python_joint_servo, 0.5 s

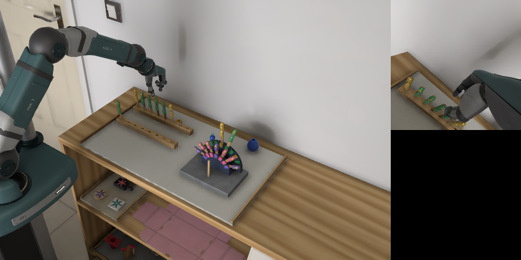R joints -88 38 86 20 0, 66 665 152, 0 0 -100, 3 100 0, 16, tips 15 25 124, 15 68 125, 7 43 75. Torso joints 596. Base. Camera 1011 -406 1075, -46 64 -62, 82 58 0
arm.servo_j([-1.538, 0.655, 1.504, 0.341, 0.000])
arm.gripper.move(0.016)
arm.move_thumb(0.015, 0.025, 0.124)
arm.move_index(0.015, 0.068, 0.125)
arm.move_middle(0.007, 0.043, 0.075)
torso.move(0.596)
base.move(0.000, 0.000, 0.000)

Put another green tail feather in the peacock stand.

arm.servo_j([-1.538, 0.689, 1.518, 0.292, 0.001])
arm.move_thumb(0.015, 0.024, 0.124)
arm.move_index(0.015, 0.069, 0.125)
